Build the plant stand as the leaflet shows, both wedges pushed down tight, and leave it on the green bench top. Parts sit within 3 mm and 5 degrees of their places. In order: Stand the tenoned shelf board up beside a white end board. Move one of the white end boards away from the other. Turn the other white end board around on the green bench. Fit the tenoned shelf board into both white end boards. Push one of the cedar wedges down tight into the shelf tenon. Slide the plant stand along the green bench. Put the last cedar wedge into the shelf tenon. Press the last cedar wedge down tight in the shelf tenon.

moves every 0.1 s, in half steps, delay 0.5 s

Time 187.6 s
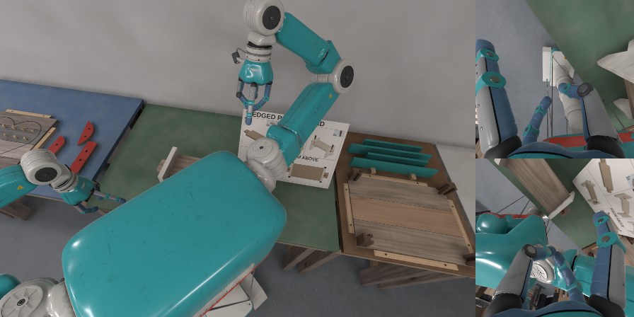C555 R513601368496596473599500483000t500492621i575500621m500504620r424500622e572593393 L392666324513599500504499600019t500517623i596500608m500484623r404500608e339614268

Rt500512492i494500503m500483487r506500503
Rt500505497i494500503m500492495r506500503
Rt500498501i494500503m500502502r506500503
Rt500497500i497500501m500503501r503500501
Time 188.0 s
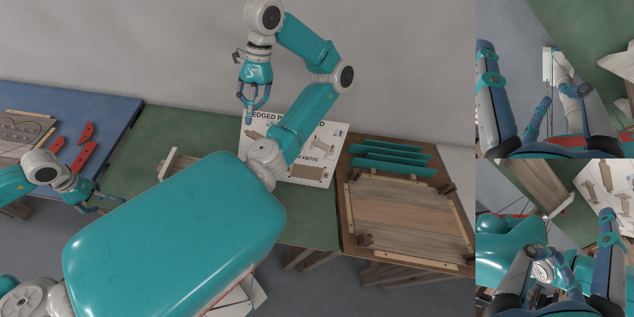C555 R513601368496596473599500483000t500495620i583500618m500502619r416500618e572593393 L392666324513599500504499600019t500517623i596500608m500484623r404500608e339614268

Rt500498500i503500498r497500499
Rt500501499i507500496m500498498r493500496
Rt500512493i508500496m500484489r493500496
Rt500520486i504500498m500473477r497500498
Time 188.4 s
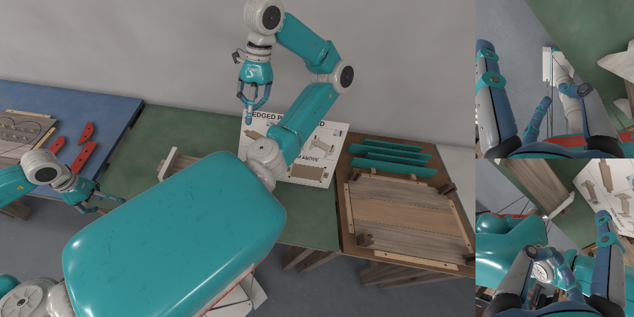C555 R513601368496596473599500483000t500494621i577500621m500503620r423500621e572593393 L392666324513599500504499600019t500517623i596500608m500484623r404500608e339614268

Ri497500502r503500502
Rt500512492i494500503m500483487r506500503
Rt500505496i494500503m500492495r506500503
Rt500499500i494500503m500502501r506500503
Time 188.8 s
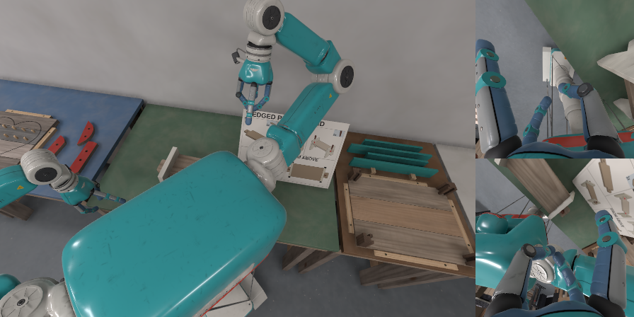C555 R513601368496596473599500483000t500493620i581500619m500503619r418500619e572593393 L392666324513599500504499600019t500517623i596500608m500484623r404500608e339614268

Rt500498501i497500501m500504502r503500501
Rt500498501i503500499r497500499
Rt500501499i508500496m500499499r493500496
Rt500512493i508500496m500484489r492500496
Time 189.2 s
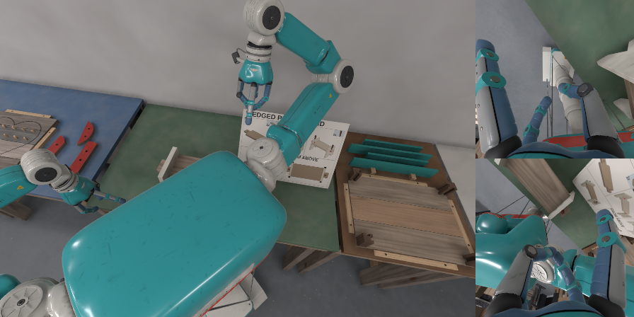C555 R513601368496596473599500483000t500494620i579500620m500502619r421500620e572593393 L392666324513599500504499600019t500517623i596500608m500484623r404500608e339614268

Rt500520486i504500498m500473477r496500498
Ri497500501m500475479r503500502
Rt500511493i494500503m500484488r506500503
Rt500504497i494500503m500493496r506500503
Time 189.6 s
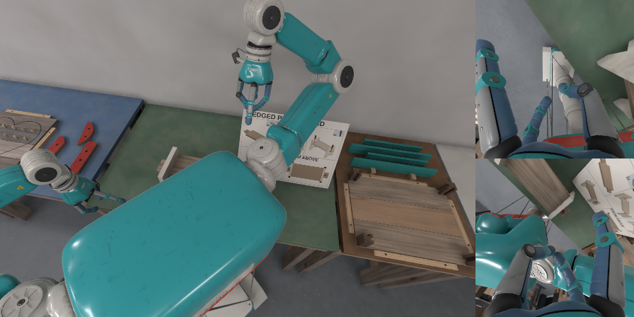C555 R513601368496596473599500483000t500492621i577500621m500505621r423500621e572593393 L392666324513599500504499600019t500517623i596500608m500484623r404500608e339614268

Rt500497501i494500503m500503502r506500503
Ri498500501m500504502r502500501
Ri503500498r497500498
Rt500501500i508500496m500500499r492500496
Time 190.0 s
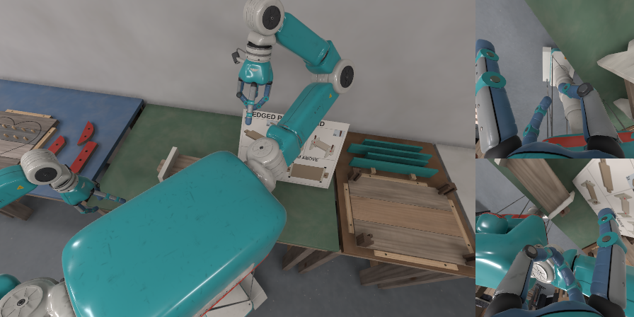C555 R513601368496596473599500483000t500495620i581500619m500502619r419500620e572593393 L392666324513599500504499600019t500517623i596500608m500484623r404500608e339614268

Rt500511494i508500496m500485490r492500495
Rt500519486i504500498m500474478r496500498
Rt500520485i498500501m500473476r502500501
Rt500514490i494500503m500481485r506500503
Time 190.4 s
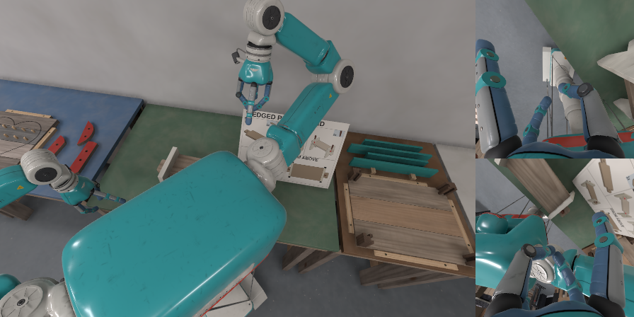C555 R513601368496596473599500483000t500492621i576500622m500505621r424500622e572593393 L392666324513599500504499600019t500517623i596500608m500484623r404500608e339614268

Rt500508495i494500503m500489493
Rt500501499i494500503m500499500r506500503
Rt500497501i495500502m500504503r506500503
Ri501500499m500504502r499500500
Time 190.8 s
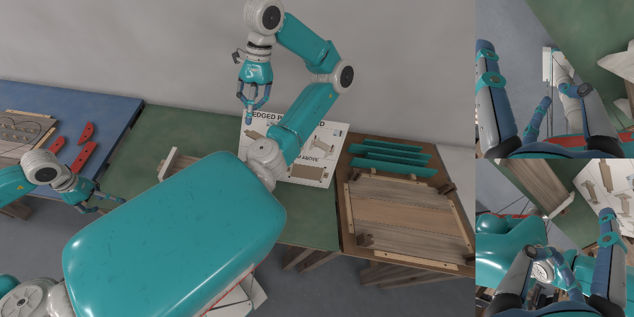C555 R513601368496596473599500483000t500494620i582500619m500502618r418500619e572593393 L392666324513599500504499600019t500517623i596500608m500484623r404500608e339614268

Ri506500497r494500497
Rt500509495i509500495m500489492r491500495
Rt500518488i506500497m500476480r494500497
Rt500520485i499500500m500473476r501500500
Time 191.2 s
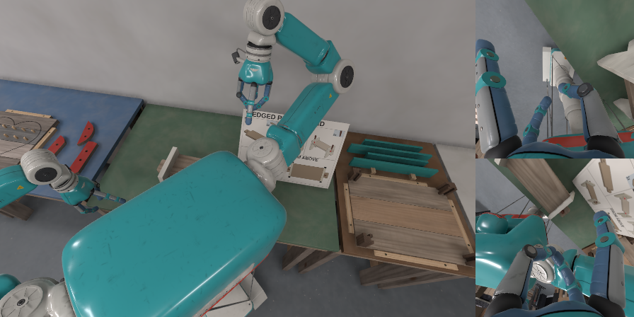C555 R513601368496596473599500483000t500493621i576500622m500503619r424500622e572593393 L392666324513599500504499600019t500517623i596500608m500484623r404500608e339614268

Rt500513492i494500503m500482487r506500503
Rt500506496m500492494r506500503
Rt500499500i494500503m500501501r506500503
Rt500497501i497500502m500504502r503500501
